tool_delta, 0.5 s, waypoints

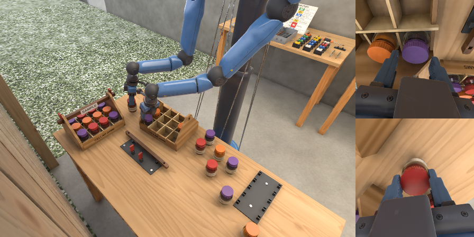R -278 830 1026, -17 98 -3, -18 0 98, 49. L -162 825 893, -20 94 27, -80 0 -60, 57. Base. Camera 1759, 1 69 72, 100 -1 0

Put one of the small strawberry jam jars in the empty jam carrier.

R493374397499506504489 L612491425501509504511 B500500500
